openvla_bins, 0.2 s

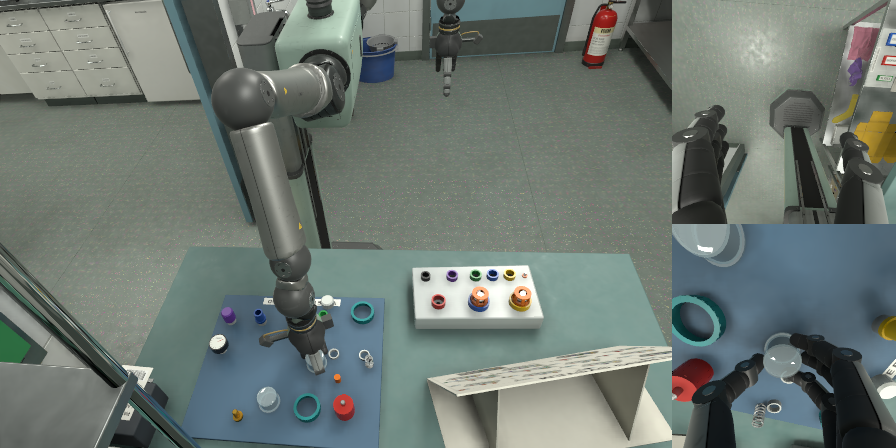R -46 294 999, 14 68 72, -31 -66 69, 38, tips 0 -30 145, 23 16 147, 0 26 146, -23 9 147. L 339 -449 1383, 12 69 71, -14 72 -68, 126, tips 0 76 145, 23 -74 147, 0 -74 147, -23 -74 147. Base. Camera 945, -12 -69 -71

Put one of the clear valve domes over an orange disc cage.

128 128 128 128 128 128 48 128 128 128 128 128 128 128 128 128 128 128 128 128 128 128 128 128 128 255 128 128 128 128 128 128 128 128 128 128 128 128 128 128 128
